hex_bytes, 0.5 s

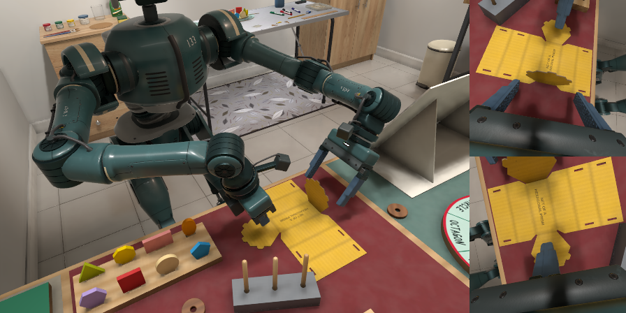R 26 514 460, 30 94 16, 47 0 -88, 0. L 175 503 539, -52 81 -27, -46 0 89, 99. Base. Camera 554, -4 60 80, 100 6 0

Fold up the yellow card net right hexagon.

5DF806781807495806FFF85B7FC93D8008008000AD800800800
